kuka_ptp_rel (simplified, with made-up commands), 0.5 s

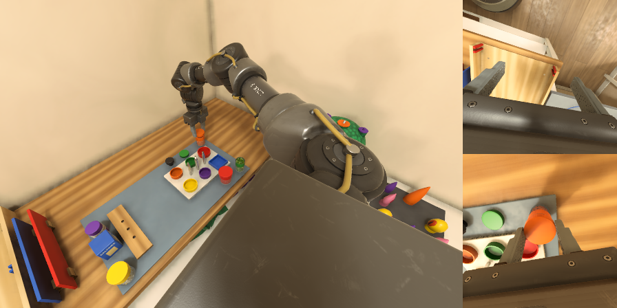R joints 94 39 -127 51 -64 23 -72, 612 -509 890, 0 0 -100, -1 -100 0, 50. L joints -8 123 4 132 -64 21 140, 333 476 1081, 0 0 -100, 0 100 0, 110. Torso joints 760. Base. Head -54 48. Camera 96 -64 1455, 39 -55 -74, -81 -58 0

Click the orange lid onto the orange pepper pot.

R: PTP_REL {A1 -1.53, A2 -0.39, A3 0.05, A4 -1.11, A5 1.12, A6 0.05, A7 -0.08}
R: GRIP(37.2)
